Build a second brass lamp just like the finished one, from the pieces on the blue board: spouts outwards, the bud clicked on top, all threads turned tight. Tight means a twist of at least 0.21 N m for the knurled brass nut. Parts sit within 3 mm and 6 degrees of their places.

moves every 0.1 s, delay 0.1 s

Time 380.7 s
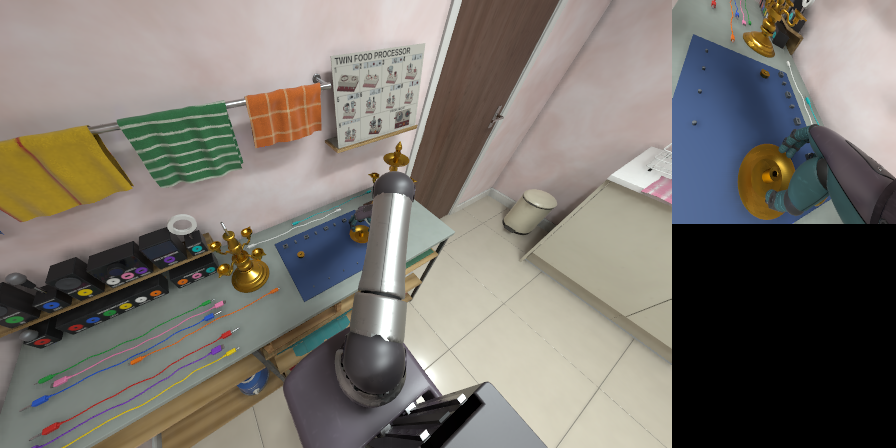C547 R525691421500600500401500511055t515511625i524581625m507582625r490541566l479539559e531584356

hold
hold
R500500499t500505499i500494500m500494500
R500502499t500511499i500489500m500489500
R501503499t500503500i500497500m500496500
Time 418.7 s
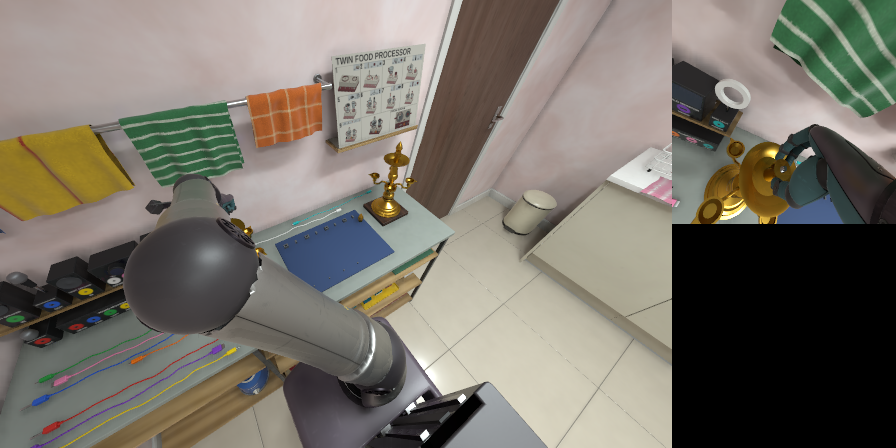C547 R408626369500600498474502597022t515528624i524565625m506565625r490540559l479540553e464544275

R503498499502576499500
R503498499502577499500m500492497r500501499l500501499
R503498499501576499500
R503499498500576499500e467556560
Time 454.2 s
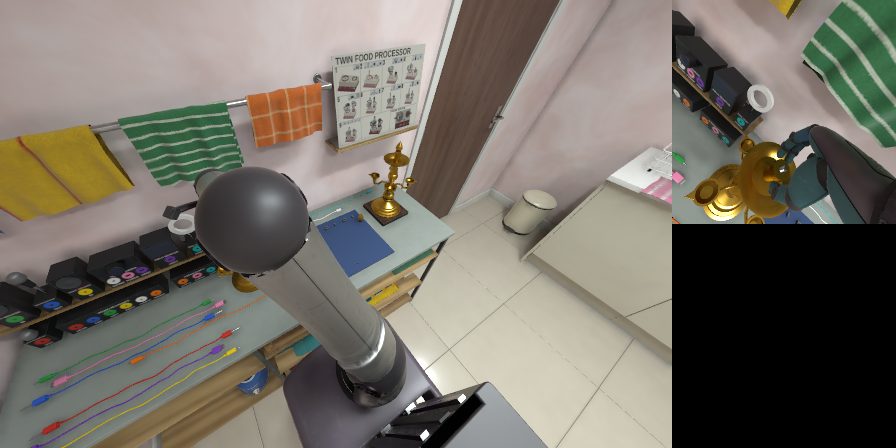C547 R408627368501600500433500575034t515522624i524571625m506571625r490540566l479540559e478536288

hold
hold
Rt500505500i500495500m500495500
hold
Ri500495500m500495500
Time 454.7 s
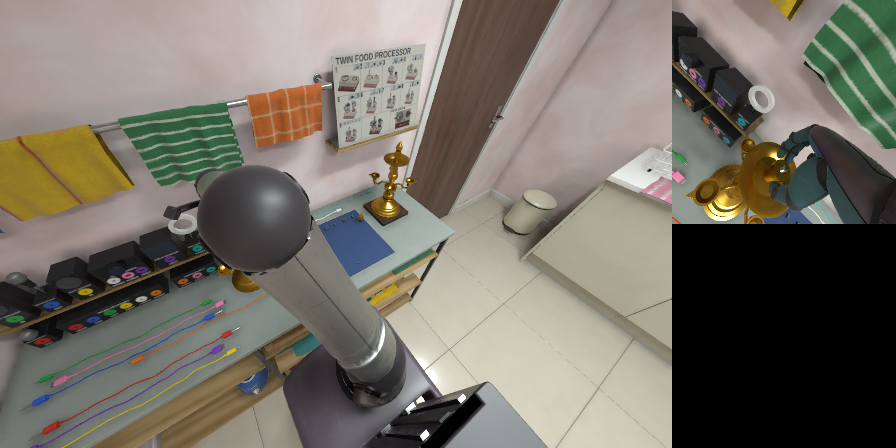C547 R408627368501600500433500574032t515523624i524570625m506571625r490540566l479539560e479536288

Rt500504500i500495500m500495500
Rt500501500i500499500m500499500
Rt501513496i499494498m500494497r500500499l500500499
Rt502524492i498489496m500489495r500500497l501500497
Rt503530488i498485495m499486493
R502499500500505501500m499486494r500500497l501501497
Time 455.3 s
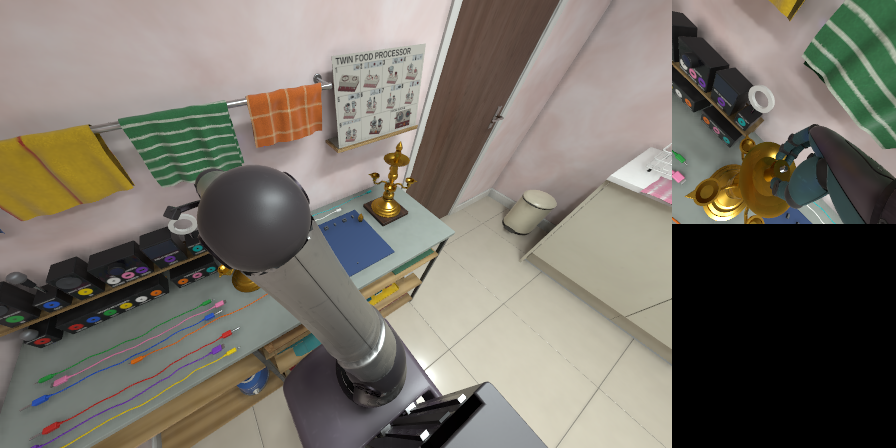C547 R408627368501600500433500574022t516528624i524565625m506566625r490540564l479539558e479536288

R502500500500520500500t503529489i498485495m499485494r500500497l501501497e477509477
R502500500500536500500
R502500500500551500500r500500497l500500498
R502499500500562500500
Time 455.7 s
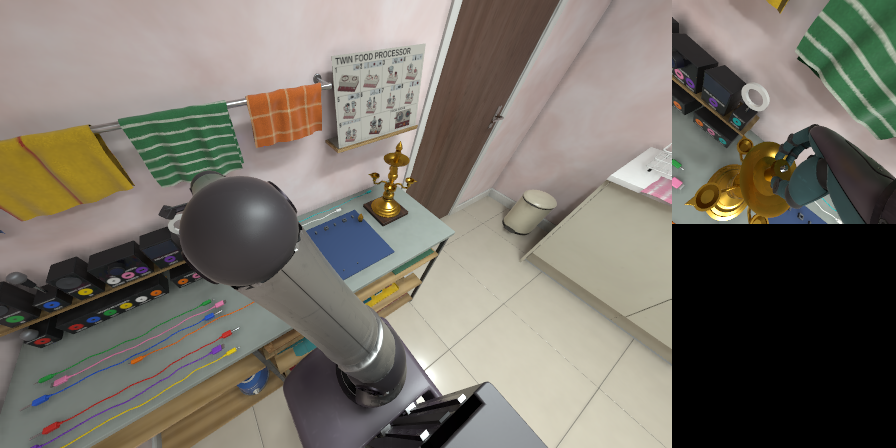C547 R408627368500600500445501583021t516529624i525564625m505565625r490540561l479540555e474538283

R503498500501570500500r500501497l500500498e425562451
R503498500502575499500
R503498499502577499500
R503499499501577499500t501529489r499501498l500501499
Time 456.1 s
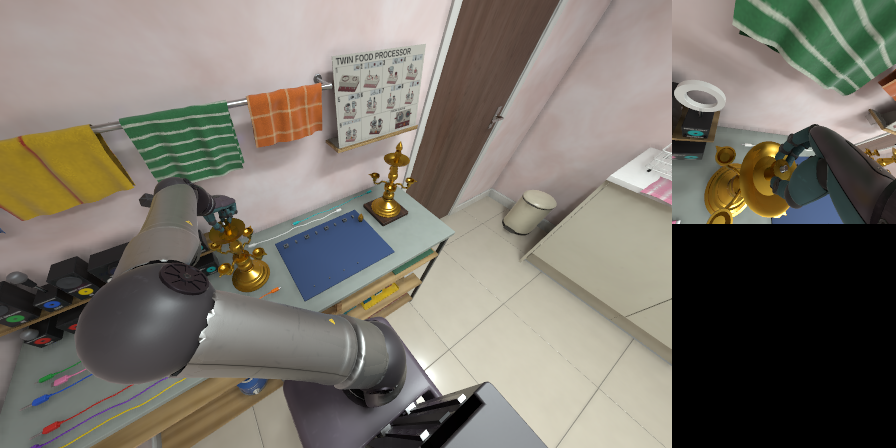C547 R408627369500600498509502600021t516529624i525564625m505565625r490541558l479540553e454553269

R504499499501577499500
R504499499500577499500
R504499498500565498500r500501499l500501499
R504499498499544498500
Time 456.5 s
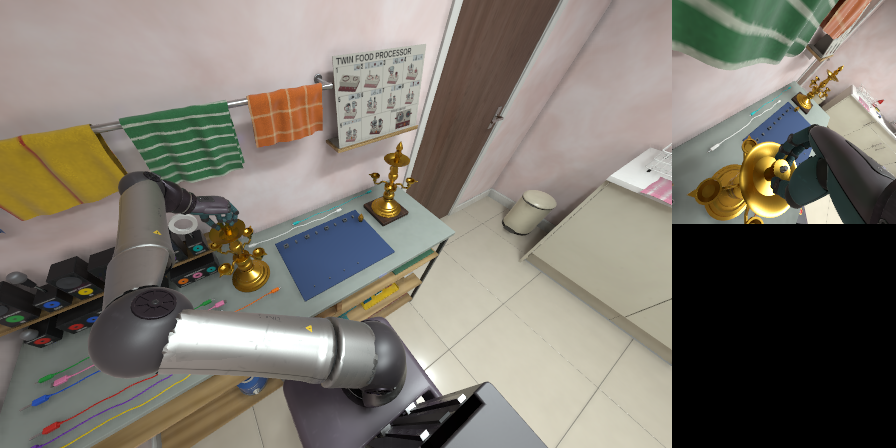C547 R408627369499600500578501562021t516529624i525564625m505565625r490542556l478541552e439572276

R504499498499523499500
hold
hold
R504499498
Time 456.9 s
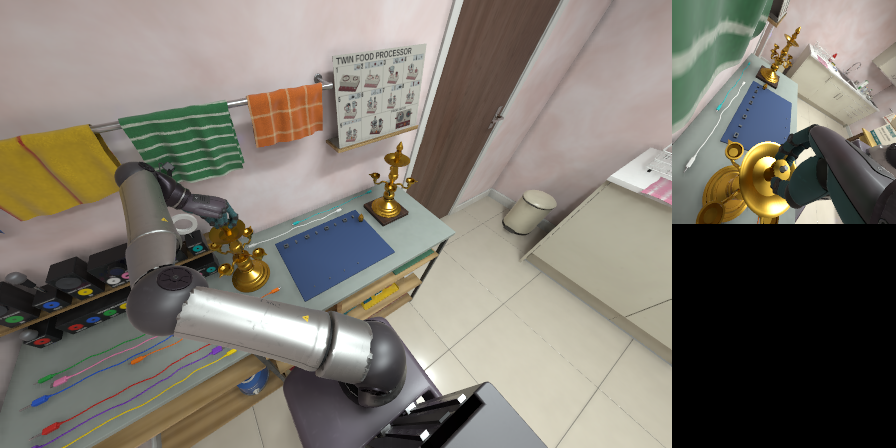C547 R408627368500600501596500529021t516528624i525564625m505565625r490542556l478542551e437579286

hold
R504499498499499500500t500515496i498493498m500493498
R504499498499498500500t499500500i500499500m500500501
R503499498499485500500t500498500i500502500m500502500
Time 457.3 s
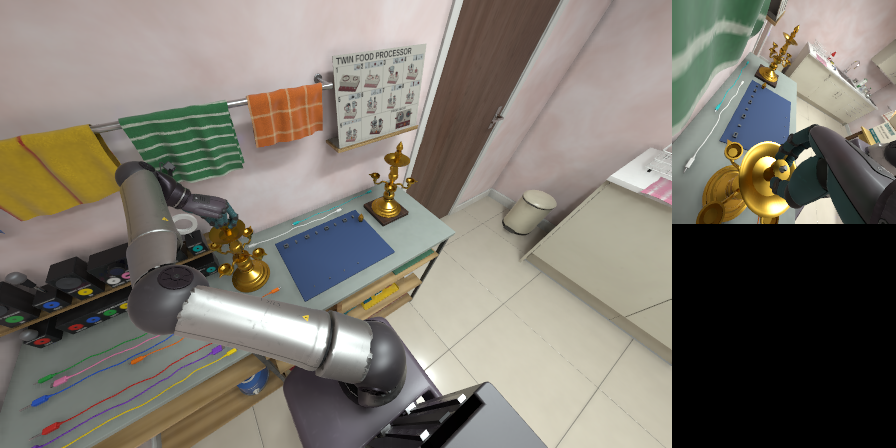C547 R409627368500600500596500529022t517528624i524565625m505565625r490542556l478542551e436579286

R503499499499465500500t499497500i500504500m500505500
R502499499500445500500t499496500i500506500m500506500r500499502l500499501e514470447
R502499500500432500500t498496500i499505500r500497503l501497503
R502500500500426500500t499498500m501502500r500499506l501498505
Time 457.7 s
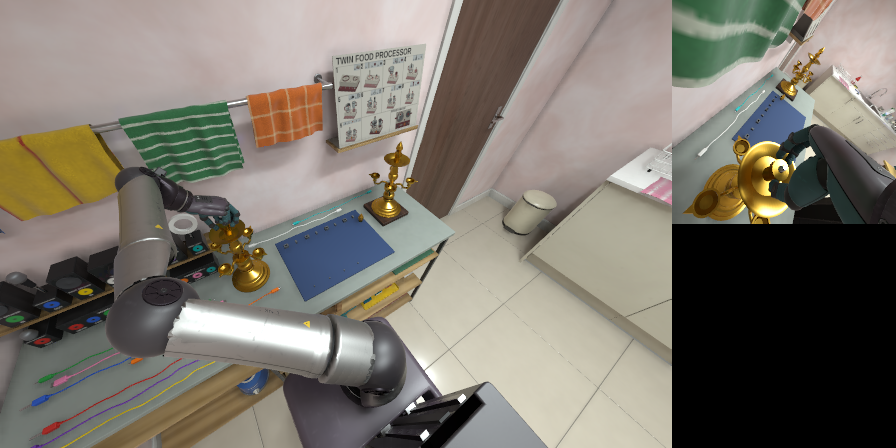C547 R408627368500600500580501560032t516523624i525570625m505570625r490542557l478541551e438574279

R502500500500424500500i499501500r500499504
R502501499501423500500r500500503l500500502
R501501499501423500500r500500502l500500502
R501501498501427500500r500500502
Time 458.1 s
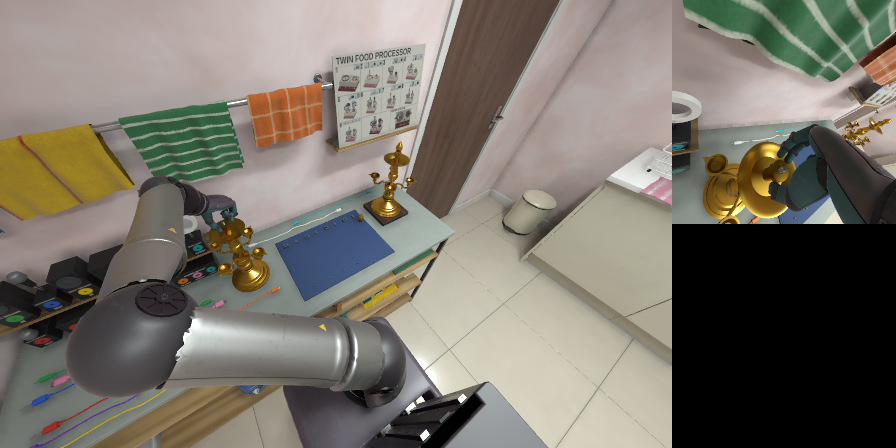C547 R408627369500600498514502599034t516522624i524572625m506571625r490540562l478539556e450557268

R500500498502433501500r500500502
R500498497502439502500r500500502l500500502
R500495498502453502500r500500502
Rr500500502
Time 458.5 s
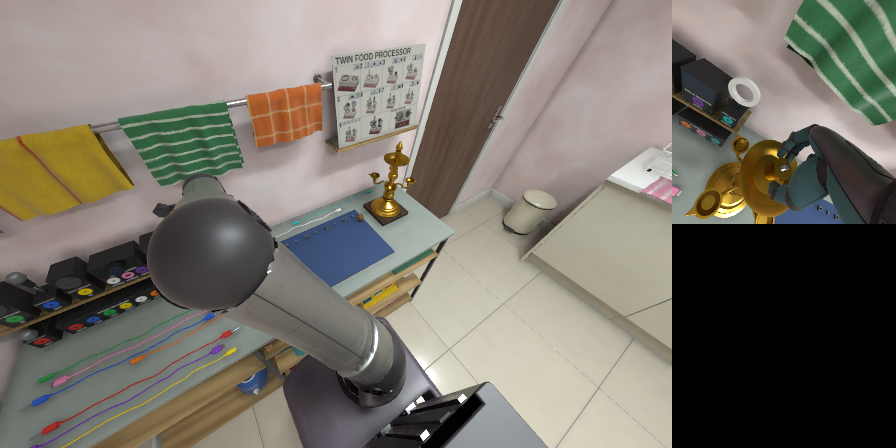C547 R408628369501600498448503585034t516522624i524572625m506571625r490540564l478539558e470540281

Rl501500501
R500497498501494501500
hold
hold
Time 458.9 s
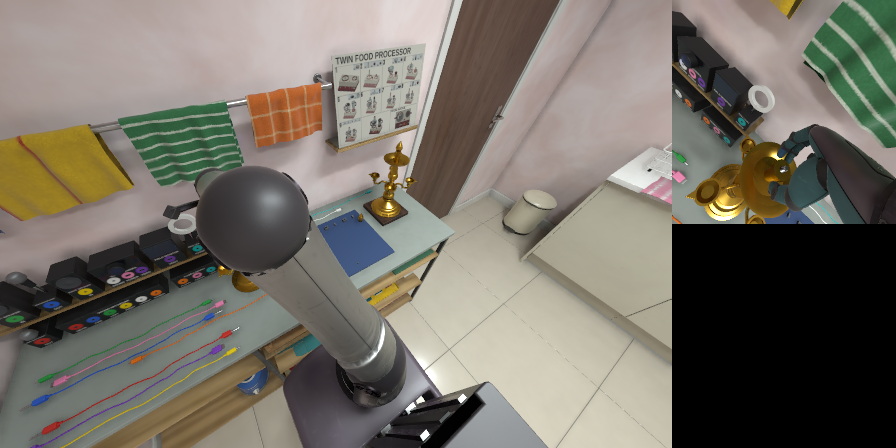C547 R408627368501600500433500574034t516522624i524572625m506571625r490540566l479539559e479536288

hold
Rt499503500i500498500m500498500
Rt499505500i500496500m500495500
Rt499505500i500496500
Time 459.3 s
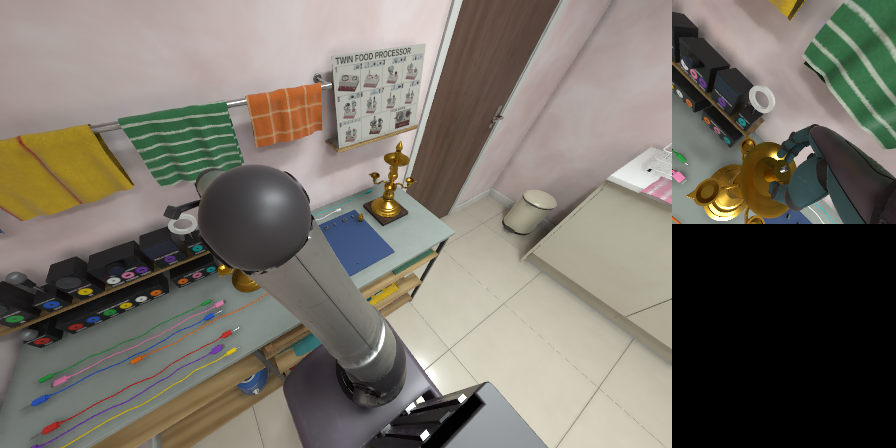C547 R408627368500600500433500574032t515523624i524571625m506570625r490540566l479539559e479536288

Rt500505500i500495500m500495500
Rt501500500i500495500m500500499
Ri500495500
Rt500504499i500499500m500497499
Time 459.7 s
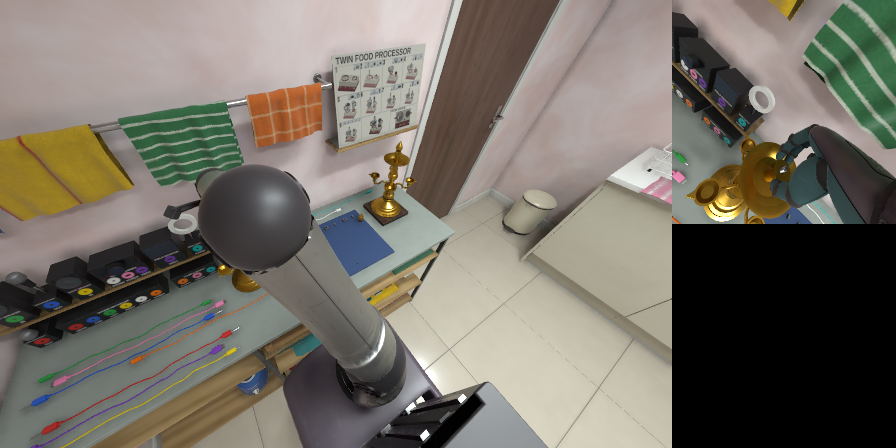C547 R408627368500600500433500574026t515526625i524566626m506567625r490540566l479539559e479536288

Rt501516496i499495498m500492498r500500498l500500498
R502499499500501500500t501519495i499493498m500491498r500500497
R502500500500512500500l501500497
R502500500500528500500t501520494i499491497m499490496r500500497e468513467
R502500500500544500500t502522493i498490497m499489496r500500497l501501498
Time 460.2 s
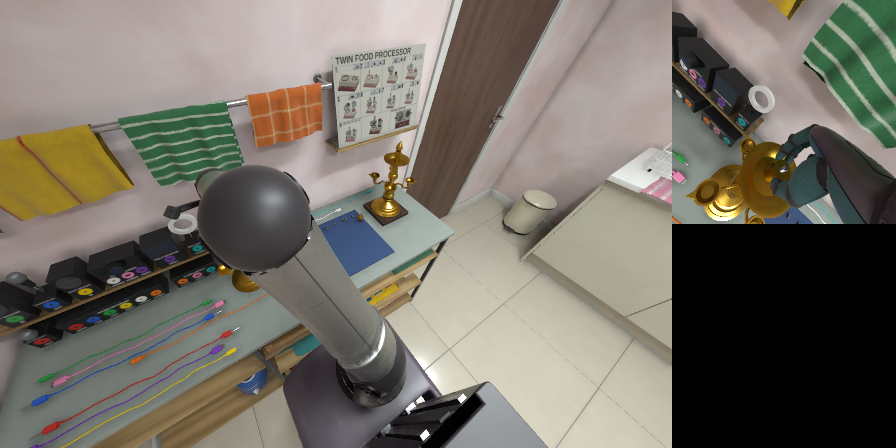C547 R408627368500600500434500575023t515528624i524565625m507566625r490540563l479539557e478536287

R502500500500557500500t502523492m499488495l500500498
R503499500501567499500t502526491i498489496m500487495r500500497l500500498
R503498500502573499500t503528489i498487495m500486494l500500498
R503498500502576499500t503530488i498486495m500485494r500501497l500501498
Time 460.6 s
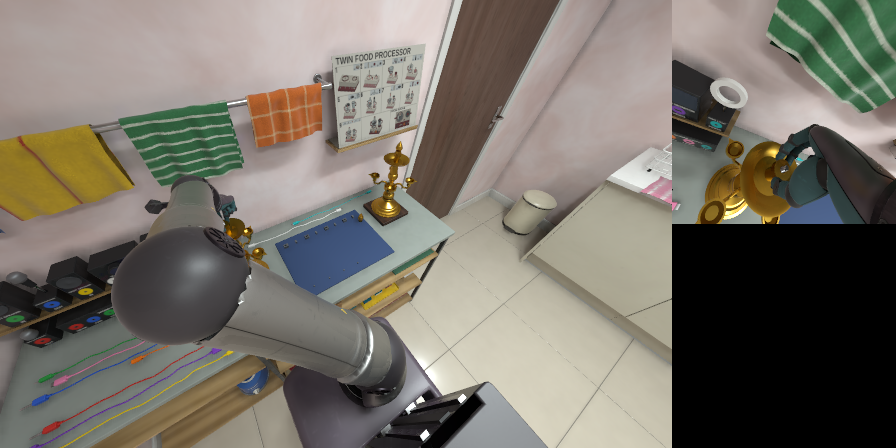C547 R408627369500600498480502598022t515528624i524565625m506566625r490540560l479539555e462545273

R504498499502577499500l500501498
R504498499501577499500l500501498
R504498499501578499500r499501498
R504499498500574499500
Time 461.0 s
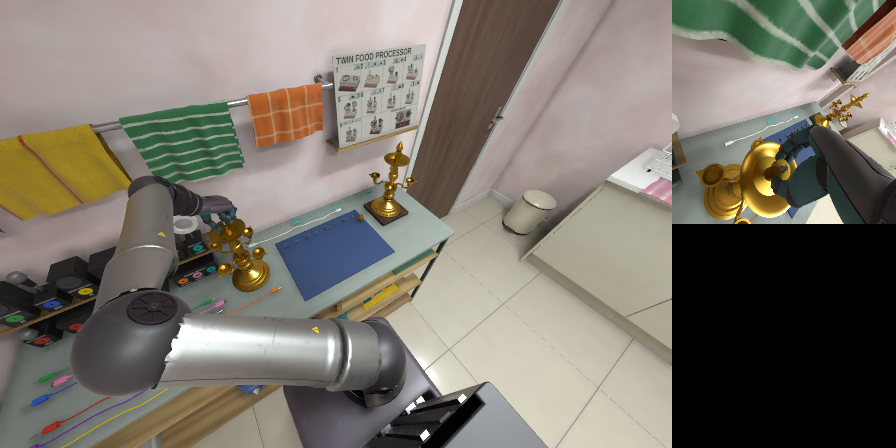C547 R408627369499600499556501583021t515529624i524564625m507566625r490541558l479541552e444565270

R504499498500555498500
R505498497499533499500i497487496r500502499l500501499
R505498497499515499500
hold
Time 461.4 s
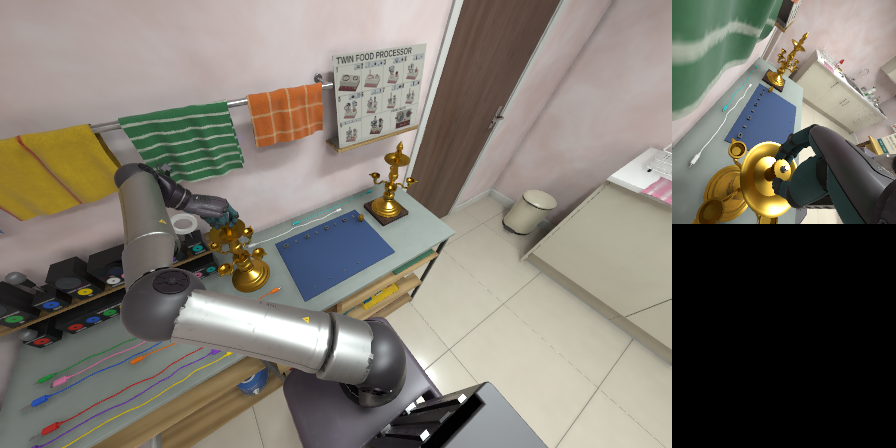C547 R408627368500600501594500534021t513529624i524564625m507566625r490542556l478541551e437577285

Rt507530488
hold
Rt505523492i498490496m498488495
R504499498499499500500t500508498i499496499m499496499
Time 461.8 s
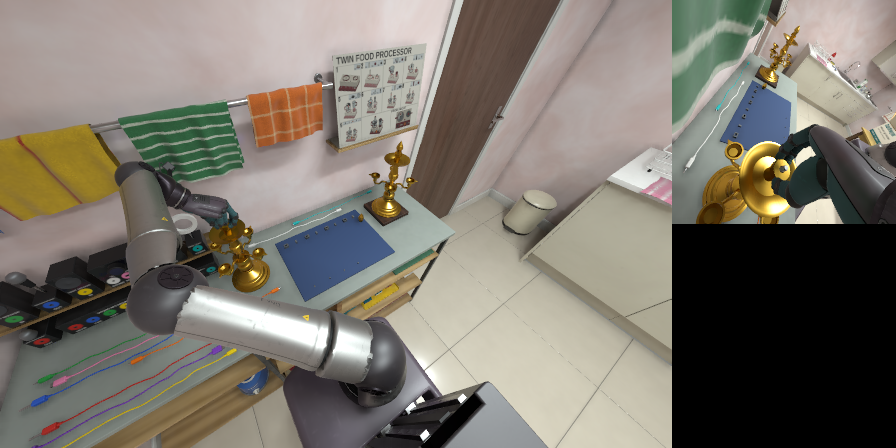C547 R409627368500600501596500529022t515528624i524564625m508566625r490543556l478542550e437578286

R503499499499495500500t498499500i500501500m500502500e500501495
R503499499499477500500t498497500i500503500m501504500
R502499500499458500500t498496499i500505500m501506500
R502499500500442500500t499495499i500506500m500505500r500498504l500498504
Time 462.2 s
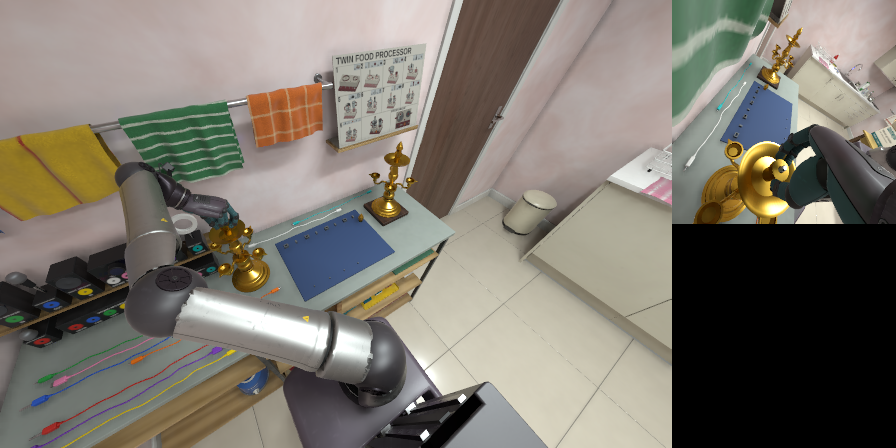C547 R409627368500600500594500534026t514525625i524566625m507567625r490543556l478542550e437578284

R502499500500434500500t501497500i499504500m499502500r500499504l500499503e526458447
R502500500500431500500r500498507l501498506
R502500499501430500500t501501500l501499503
R501500499501429500500t501501500r500500504l500500502
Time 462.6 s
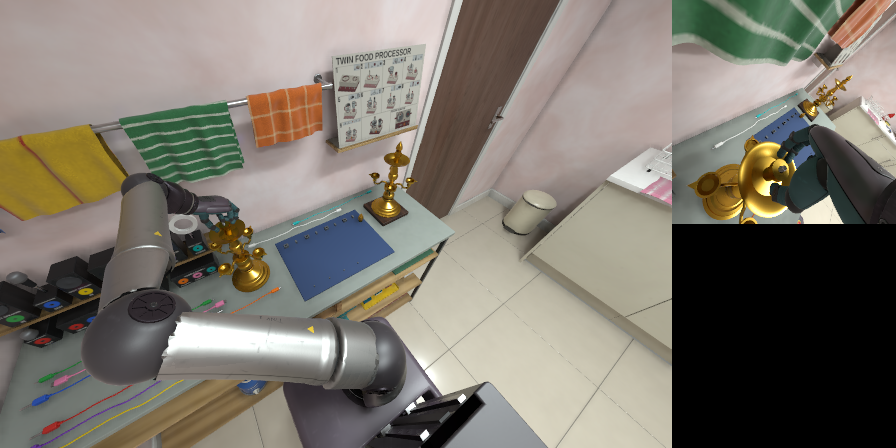C547 R408627369500600499548501588035t514521624i524572625m507571625r490541561l478540555e446562268

R501500499501432500500r500500502l500500502
R501499498502449500500r500500502
hold
Rr500500502l500500502
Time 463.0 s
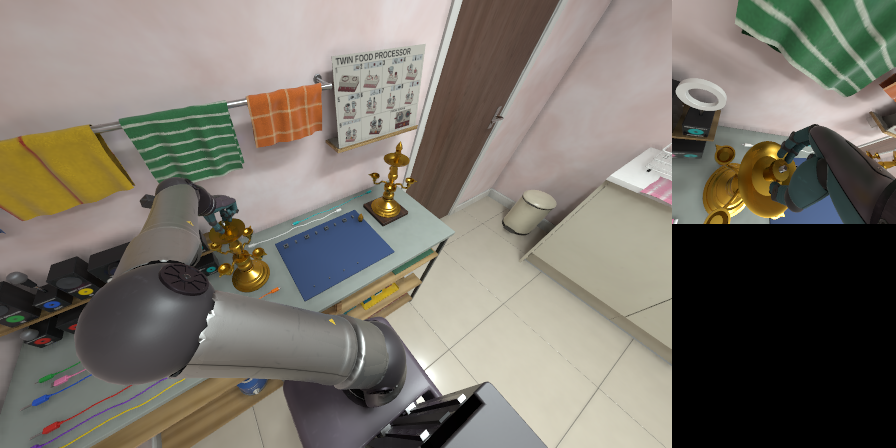C547 R408627369501600499490501599034t515522624i523572625m506571625r490541564l478540558e458549270

hold
Rl501500501
hold
Rt500504500i500496500m500496500
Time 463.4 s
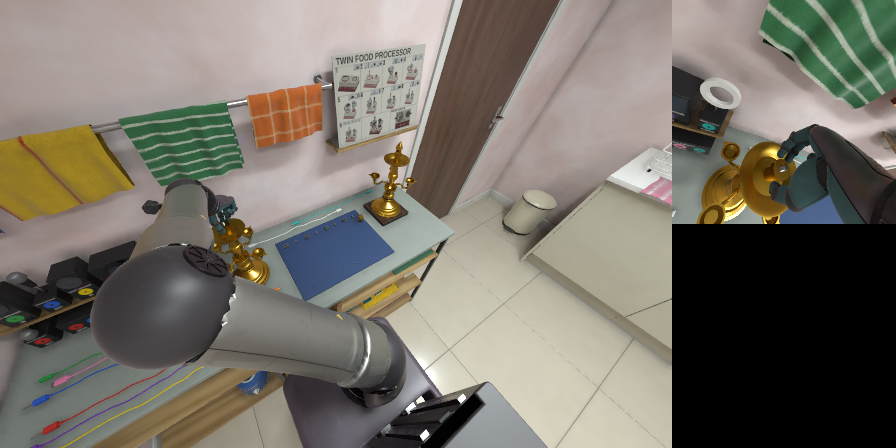C547 R408627369500600501479500598034t515522624i523572625m506571625r490541566l478539559e462546271

hold
Rt500504500m500496500
Rt500503500i500496500m500496500
Rt500503500m500499500
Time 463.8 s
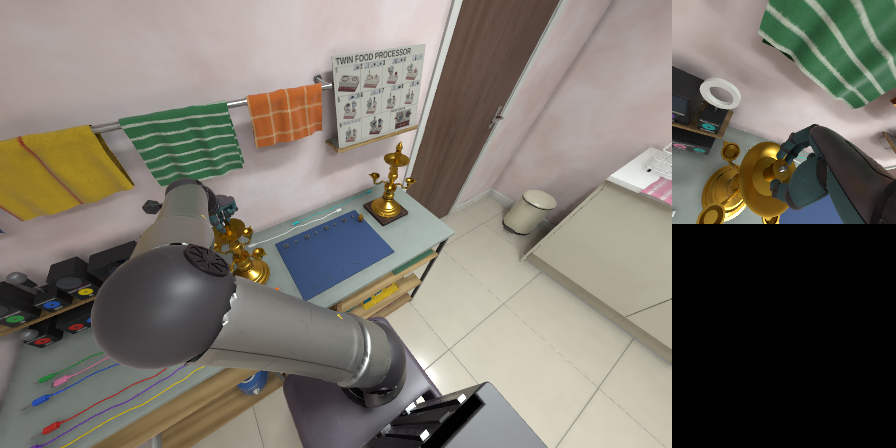C547 R408627369500600501479499598026t515526624i524567625m506567625r490541566l479539559e462546271

Rt500499500i500496500m500501500
Rt501512497i499496499m500494498r500500499l500500499
Rt502525492i499489497m499487496r500500497l500500497
R501499499500502500500t503527491i498488496m499487495
R502500500499517500500t503524492m499489496r500500497
R502500500499534500500t503525491i498487496m500487495r500500497l501501498
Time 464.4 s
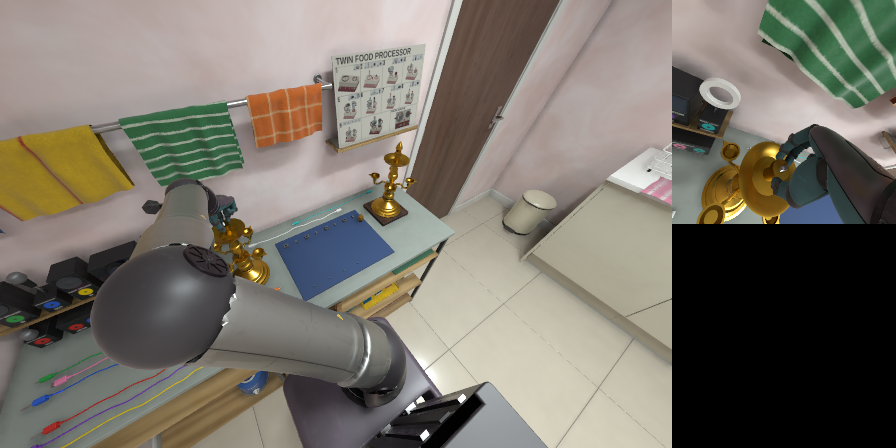C547 R408627369500600501480500598022t515529624i524566625m506566625r490541564l479540557e462546271

R502500500500549500500t503528490i498486496m500486495l501501498
R502499500500556500500t506531488i498485495m500484494r500500497l500501498
R503499499501559500500t508534485i497484494m499483492r500500497l500500498
R504499499500560500500t510534485i497484494m499482492l500500498
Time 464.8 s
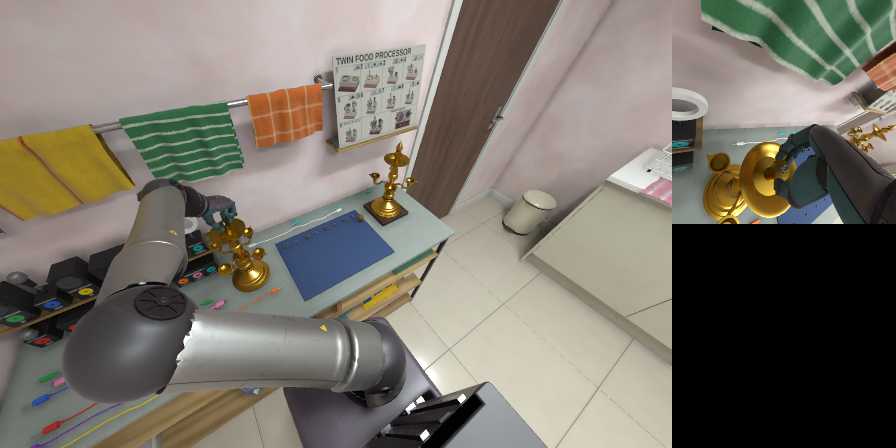C547 R408627369500600499527501596021t511529624i524564625m507566625r490541560l479541554e451556267

R504499499500560499500r500501497l500501498
R504499499500557499500t511534485l500501498
R504499499500543499500e481533535
Rt512534485r499501498
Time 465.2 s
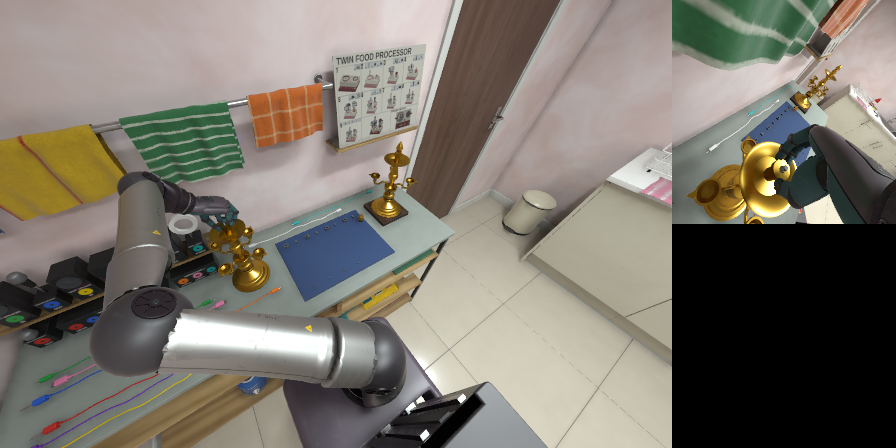C547 R408627369500600500577500564021t510529624i524564625m507566625r490541557l478541552e440571273

R504499498
hold
Rt514535485r500501499
hold
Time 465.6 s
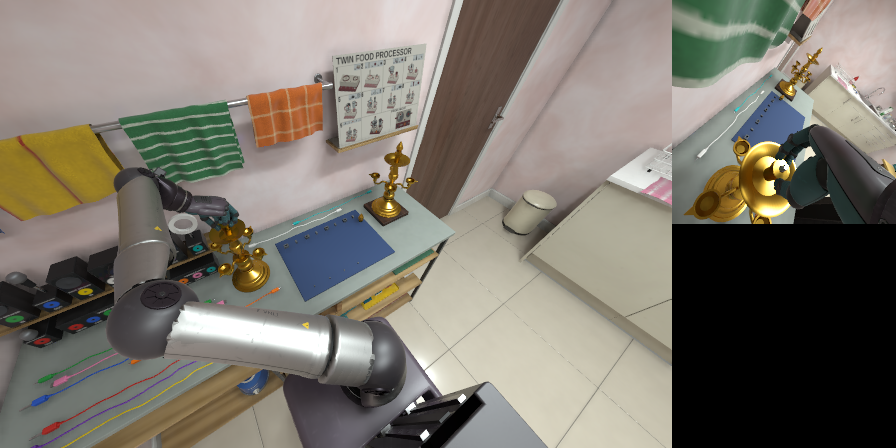C547 R408627368500600500586499552021t510529624i525564625m507566625r490542556l478542551e437575278

R504499499499503500500
R504499499499512500500
R504499499500522500500t514535484i496483494
R503499499500521500500
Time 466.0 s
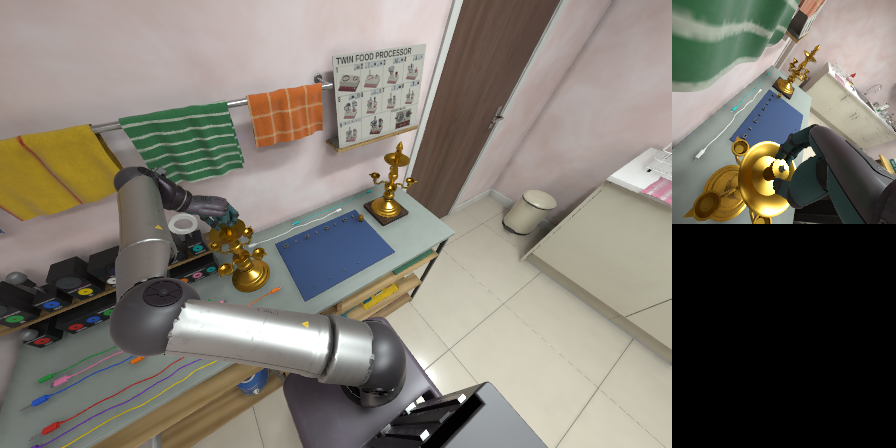C547 R409627368501600500590499544021t512529624i524564625m507565625r490543556l478542551e437577281

hold
hold
hold
Rt515535484i497482493
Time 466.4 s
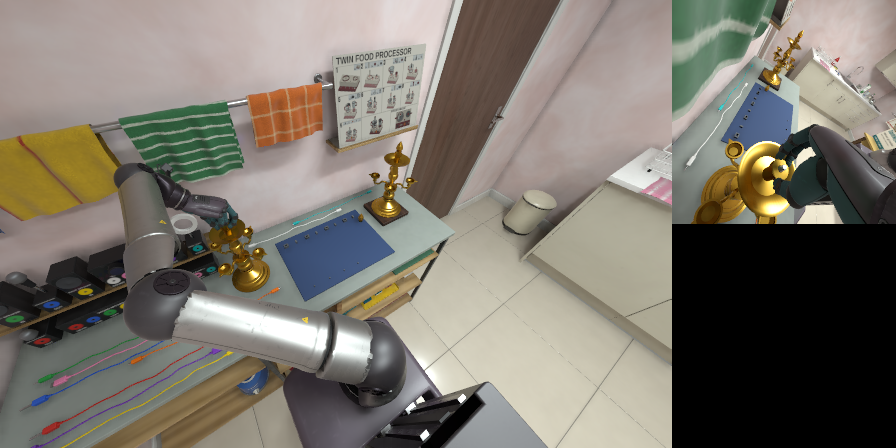C547 R408627368501600501594499533021t512529624i524565625m507564625r490543556l478542551e436578285

hold
R503499500499499501500t512527490i497486496m499488495
R503499500499489501500t504510498i498495499m500496499
R503499500499480501500t499499500i499501500m500501500
R503500500500480500500t500497500i500503500m500503500
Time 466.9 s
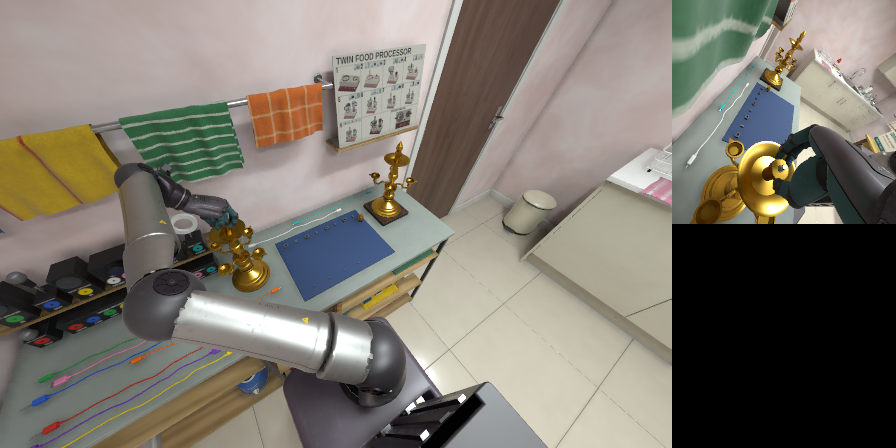C547 R409627368500600500593500537022t512528624i524565625m507564625r490543556l478542551e436578284

R502500500500486500500t500496500i500505500m500506500
Rt502491500i500510500m500511500r500498504l500499502
Rt503492500i499507500m500507500r500499504l500498505
Rt502496500i499503500r500498507l500499504
